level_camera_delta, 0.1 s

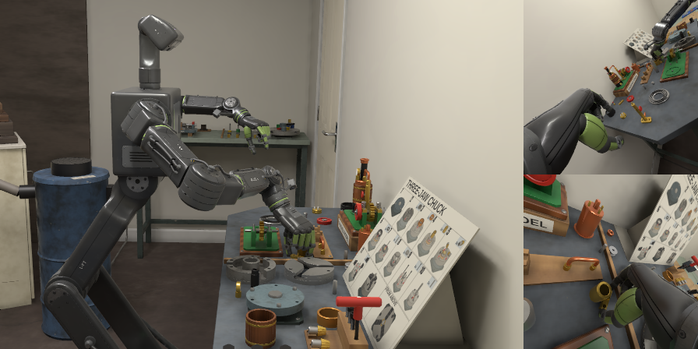R 117 531 1464, 2 100 -1, 80 -2 -60, 27, tips 14 15 124, 15 69 125, 7 44 63, -10 41 57, -22 41 52. L 2 340 2064, 28 91 -30, -63 41 66, 35, tips 15 -13 125, 15 -81 126, 6 -43 74, -10 -40 66, -21 -39 60. Base. Camera 546, 1 21 98, 100 -3 0

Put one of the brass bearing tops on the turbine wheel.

R500496498499500499485t501512499i501491498m500501499r499501499l500501500 L501500500500500500499t500500500i500500500m500500500r500500500l500500500 B500500500
